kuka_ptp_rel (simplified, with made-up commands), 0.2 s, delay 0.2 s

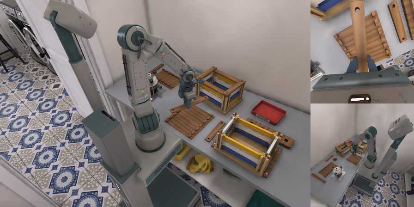R joints -62 15 -72 142 24 36 -4, 353 -24 122, 0 0 -100, -44 -90 0, 29. Torso joints 543. Base. Camera -327 -549 975, 47 55 -69, 67 -73 -13

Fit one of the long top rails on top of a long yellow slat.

PTP_REL {A1 -2.77, A2 -0.84, A3 -11.17, A4 -2.36, A5 -2.75, A6 4.26, A7 2.34}
GRIP(0.0)
